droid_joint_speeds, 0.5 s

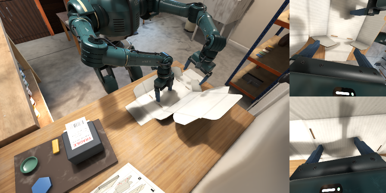R joints 96 20 -110 94 84 -67 70, 492 -48 17, 19 3 -98, -10 99 1, 99. L joints 93 18 -93 63 -80 96 -49, 544 112 101, -16 0 -99, -98 7 16, 110. Torso joints 376. Base. Camera 763 -486 610, -43 45 -78, 67 74 5

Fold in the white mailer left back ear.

[0.00, 0.00, 0.00, -0.01, 0.00, 0.00, -0.01, 0.09, -0.03, 0.23, 0.00, 0.52, 0.04, -0.02, 0.29, 0.00, 0.000, 0.000, 0.000, 0.000]
